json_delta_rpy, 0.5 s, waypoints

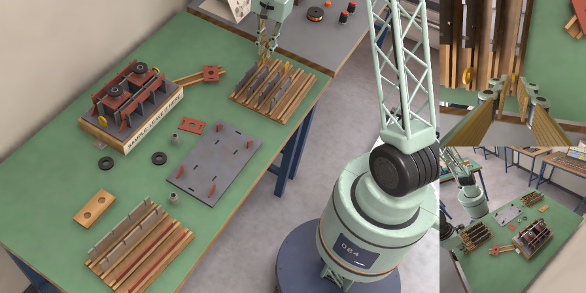R -304 -587 896, 0 0 -100, 2 -100 0, 19. Base. Camera 878 -60 2001, -52 -31 -80, -54 84 3

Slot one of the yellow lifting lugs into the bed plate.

{"arm": {"position": {"x": 0.4, "y": 0.1, "z": -25.7}, "rotation": {"roll": -0.1, "pitch": 0.1, "yaw": 0.0}}, "base": {"forward": 0.2, "left": 0.4, "turn_left": 0.0}}
